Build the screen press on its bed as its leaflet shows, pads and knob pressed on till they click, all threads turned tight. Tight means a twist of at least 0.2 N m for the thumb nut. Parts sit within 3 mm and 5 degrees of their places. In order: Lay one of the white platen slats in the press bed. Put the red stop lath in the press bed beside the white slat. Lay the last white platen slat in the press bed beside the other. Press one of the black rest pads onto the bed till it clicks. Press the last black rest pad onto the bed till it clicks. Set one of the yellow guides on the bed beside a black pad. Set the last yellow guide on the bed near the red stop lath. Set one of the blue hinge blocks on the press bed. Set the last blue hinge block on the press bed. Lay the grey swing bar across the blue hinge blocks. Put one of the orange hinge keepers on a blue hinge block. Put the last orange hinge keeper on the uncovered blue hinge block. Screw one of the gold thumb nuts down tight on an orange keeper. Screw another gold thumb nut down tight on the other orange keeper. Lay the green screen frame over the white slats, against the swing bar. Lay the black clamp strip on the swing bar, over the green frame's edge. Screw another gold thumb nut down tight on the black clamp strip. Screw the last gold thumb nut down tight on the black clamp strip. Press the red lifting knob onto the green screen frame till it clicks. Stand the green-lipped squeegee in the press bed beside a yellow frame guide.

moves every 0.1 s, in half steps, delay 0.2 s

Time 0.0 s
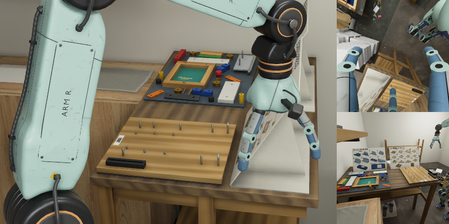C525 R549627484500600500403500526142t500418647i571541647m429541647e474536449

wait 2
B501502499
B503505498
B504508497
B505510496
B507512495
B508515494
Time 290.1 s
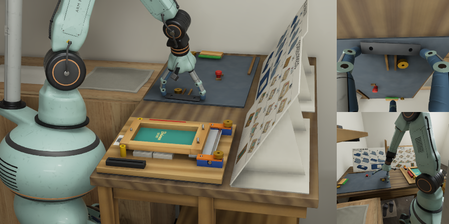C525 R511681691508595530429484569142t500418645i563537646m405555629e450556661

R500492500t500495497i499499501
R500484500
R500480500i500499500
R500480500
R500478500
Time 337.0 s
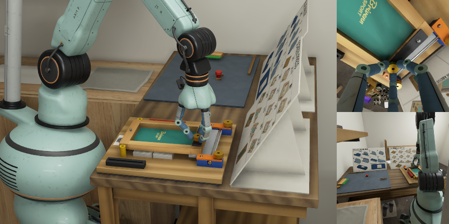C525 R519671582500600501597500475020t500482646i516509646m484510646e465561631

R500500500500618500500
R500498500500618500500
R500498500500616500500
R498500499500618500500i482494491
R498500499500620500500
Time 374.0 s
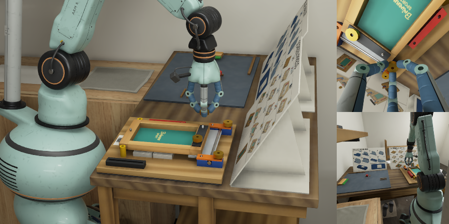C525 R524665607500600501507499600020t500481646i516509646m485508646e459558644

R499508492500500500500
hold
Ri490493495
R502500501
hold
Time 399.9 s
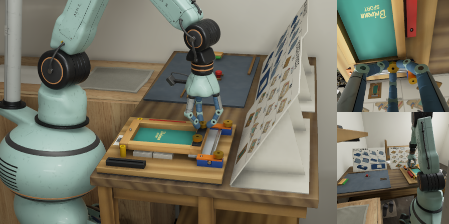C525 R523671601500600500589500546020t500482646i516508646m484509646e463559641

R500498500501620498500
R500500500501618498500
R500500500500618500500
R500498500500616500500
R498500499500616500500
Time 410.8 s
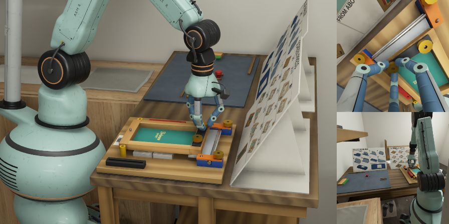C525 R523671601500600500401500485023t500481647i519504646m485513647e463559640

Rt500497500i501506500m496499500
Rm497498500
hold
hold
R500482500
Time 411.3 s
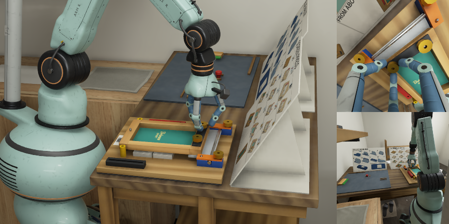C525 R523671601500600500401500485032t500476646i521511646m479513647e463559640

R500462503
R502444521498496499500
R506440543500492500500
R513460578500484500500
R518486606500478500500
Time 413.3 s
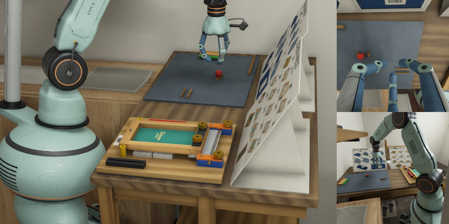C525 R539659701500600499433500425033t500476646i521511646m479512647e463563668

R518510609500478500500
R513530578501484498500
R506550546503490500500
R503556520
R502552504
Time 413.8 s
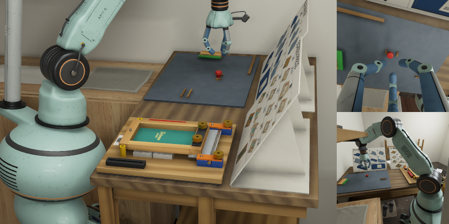C525 R543663728500600499449499414033t500476646i521511646m479512647e473574681

R500546500
R500538500
R500522500
hold
hold
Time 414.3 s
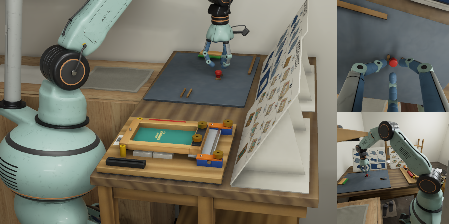C525 R544676729500600500450500414033t500476646i521511646m479512647e477579685

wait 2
R497510498500498500500
R492520497
R494526498
R497526500
R500516500
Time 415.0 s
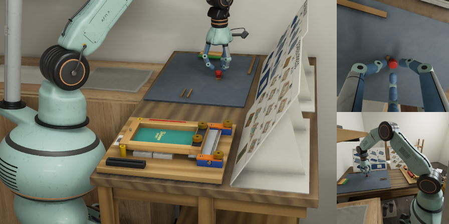C525 R543679729500600500450500413033t500476646i521511646m479512647e477579685

R500506500
hold
hold
Rt500505500i496499500m505497499
hold
Rt500505500m505497500
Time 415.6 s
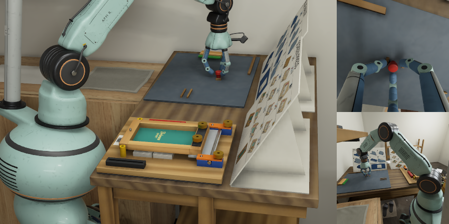C525 R542682729500600500450500413033t500476646i521511646m479512647e478580685

Rt500505500i497498500m504498500
Rt500505500i497498500m503498500
Rt500505500i497498500m504497500
Rt500499500i499499500m500499500
Rt500505498i495497498m506496497
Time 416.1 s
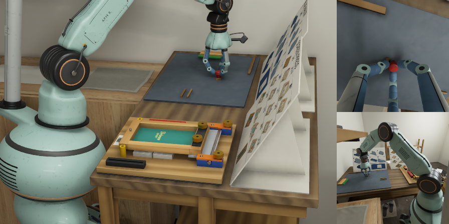C525 R542682729500600500450500413020t500484647i516510646m485509647e478580685

Rt500510495i489493494m512493493
Rt500514493i484491491m516490490
hold
hold
R500490500
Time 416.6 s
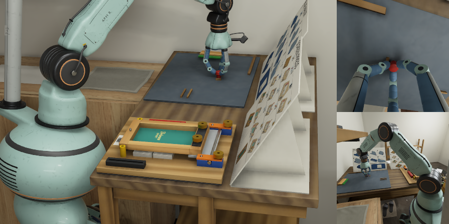C525 R542682729500600500450500413017t500485646i515509646m486508646e478580685

R500478500
R500464500
R500454500
R501436498
R501424491
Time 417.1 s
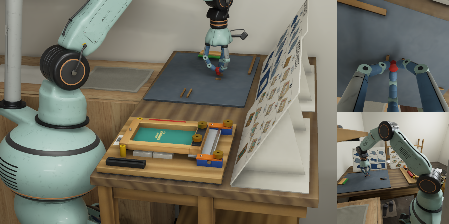C525 R542676729500600500450500413016t500485646i515509646m486508646e476578684

R506430457499506502500
R511450422499512502500
R515472396499516502500
R517488387496518502500
R512496383496520502500
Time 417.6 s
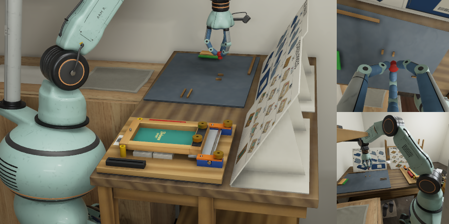C525 R544660717500600500445500416016t500485646i515509646m486508646e471570675

R506496381497520500500
R499494381497520500500
R493494379497520500500
R485496384497520500500
R477496383497520500500
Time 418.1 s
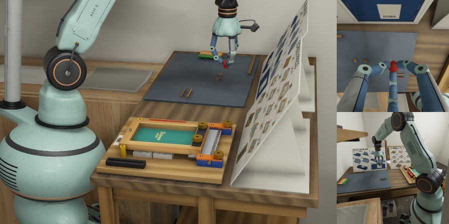C525 R546658684498600499430498428016t500485646i515509646m486508646e467564664

R470494388497520500500
R462494387498522503500
R454496389499522502500
R448496390497524500500
R441496397497524500500
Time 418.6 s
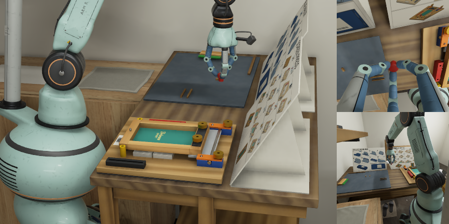C525 R538657652497600498417497444016t500485646i515509646m486508646e459558656

R435498402497524500500
R427500406497524500500
R418500412499526502500
R413500419500526500500
R407502424498526499500
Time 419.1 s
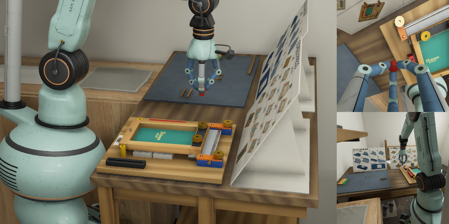C525 R520656625497600499407497464016t500485646i515509646m486508646e447554652

R400506434498528499500
R395508445498530499500
R390510454500530500500
R392514462500528500500
R406522473498526499500
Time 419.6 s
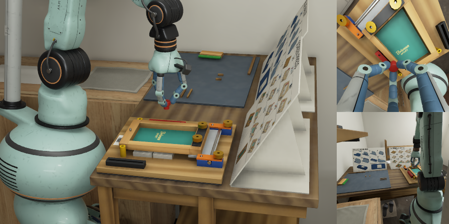C525 R495657608499600500401499488016t500485646i515509646m486508646e436552655

R424528483497522500500
R457532491499512502500
R483534496
R497522498m514491492
hold
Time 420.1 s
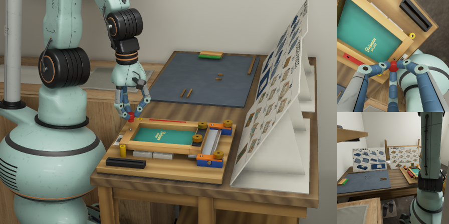C525 R473664602501600500400501509016t500485646i515509646m486508646e432551659

hold
R502506501498500499500
R502514501497502498500
R502516501
R500514500
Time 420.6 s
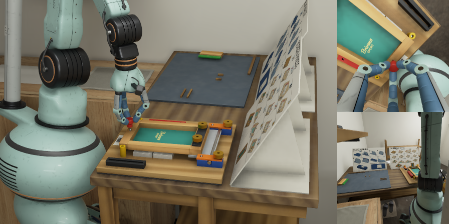C525 R473667601501600499400501509016t500485646i515509646m486508646e432551658

R500508500
hold
R500500500
hold
R500502500t500515492i480489488m519489489
R500506500t500526483i468482474m531482475
R500512500t500533475i461477461m539477462
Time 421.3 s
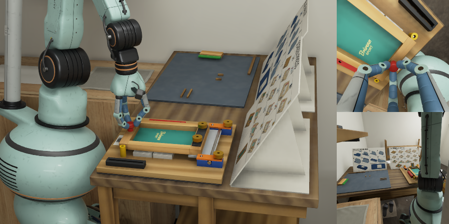C525 R473670601501600498400501510016t500485646i515509646m487508646e433551657

R500518500t500533475i461477461
R500524500t500532476i461477462
R500530500t500532476i461477464m539477462
R498532499
R498532499
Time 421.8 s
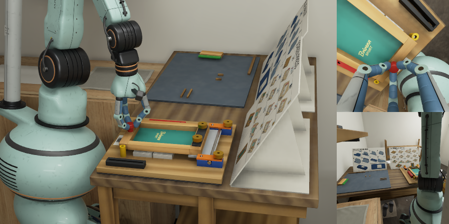C525 R473671601501600498400501510014t500487644i514509644m487508644e434551656

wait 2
R500522500
R500512500
R498504499
R498498499
R500498500
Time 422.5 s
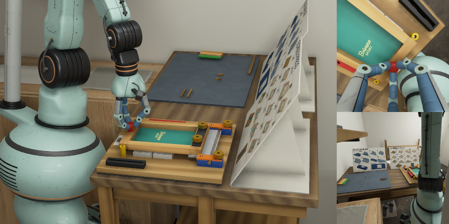C525 R473670601501600498400501510014t500486644i514509644m487508644e434551656

hold
hold
R500494500t500529481i465480471m534480470
R500490500t500523486i471483478m529483478
R500492500t500518490i477487485m523486485
Rt500513494i484491491m516491491
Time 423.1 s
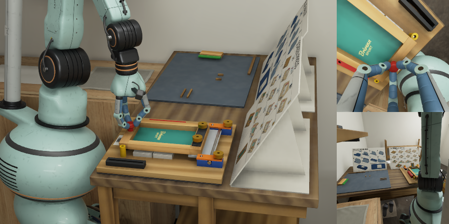C525 R473669601501600498400501510015t500486645i515509645m487508645e433551657

Rt500511495i486492493m514492492
Rt500511495i487493494m513493493
Rt500511495i488494494m512493494
R499504502t500510495m511494494
R499508504i489494494
R499506504i488494494m512493494
R499502502t500512495i487493493m513492493
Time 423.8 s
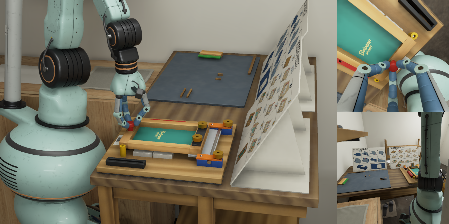C525 R473670602501600498400501510017t500485646i515509646m486508646e433551657

Rt500513494i485492492m515492492
Rm515491491
Rt500510495i488494494m511493494
Rt500503498i496498498m504498498
Rt500499500i501501500m499501500
Rt500497500i503502500m497502500
Rt500495500i504503500m496503500
Ri503502500
Rt500497500i501500500
Rt500498500m498501500
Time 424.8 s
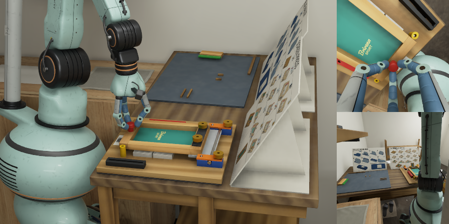C525 R473670602501600499400501510025t500480646i519511646m483510646e433551657

Ri500500501
Rm498501501
hold
Rt500499500
hold
R500498500t500494501i505503500m495503500
R500482500t500482501i516509500m484509500
R502464501500498500500t500471500i525515500m475514500
R511458508500492500500t500465500i531518500m469518500
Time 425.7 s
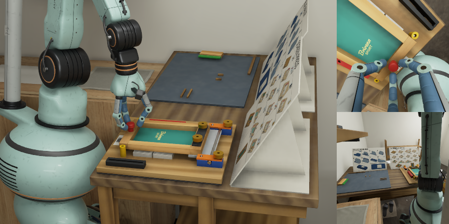C525 R473669602501600499400501510042t500470647i525514647m475515647e432551658

R525464513500484500500t500475499
R547482524499468502500i514508499m486508499
R568496536499454502500
R587502547502442501500
R601504555502432501500
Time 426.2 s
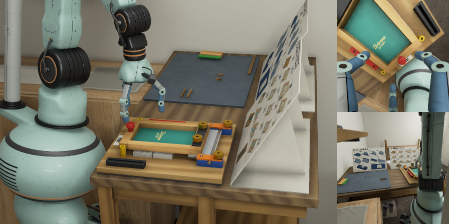C525 R480661606500600498400500491112t500436647i555532647m445532647e429551661

R608506559502426501500
R607506567501422498500
R602506575501420498500
R593506583503420500500
R583508594503418500500
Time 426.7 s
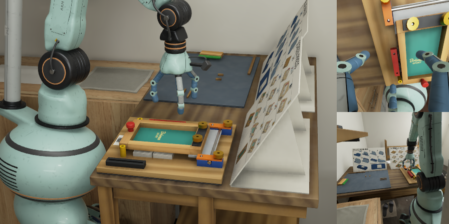C525 R511663624500600498433498426114t500435646i556532647m444533647e443553654

R573508601501418498500
R560508609501420498500
R548510615502420501500
R539512618502422501500
R533512622503424500500
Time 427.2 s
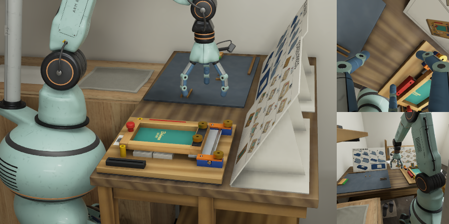C525 R529665652500600498503498400114t500435646i556532647m444533647e455557657

R530512624503424500500
R530512624502424501500
R530512624502424501500
R531512622503424500500
R529510621503426500500
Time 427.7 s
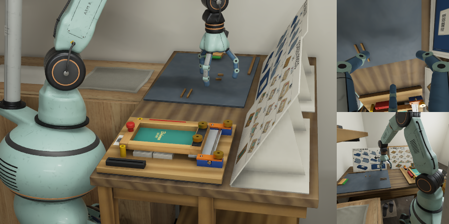C525 R538668686500600498568499427114t500435646i556532647m444533647e464563666

R529512621502424501500
R529512621502424501500
R529512621502426501500
R527512620503426500500
R527512620503426500500
